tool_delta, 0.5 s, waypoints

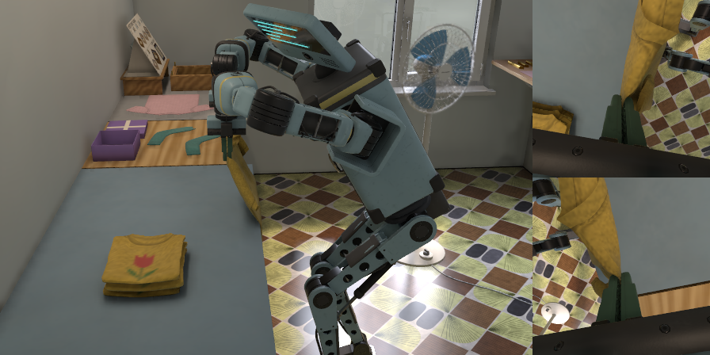R -135 640 1903, 0 100 0, -100 0 -7, 2. L -117 642 1630, -1 100 -2, 100 1 6, 2. Base. Camera 853, 0 40 92, 100 0 0

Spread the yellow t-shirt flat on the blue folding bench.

R500501500500500500501 L500499500500500500498 B630500504
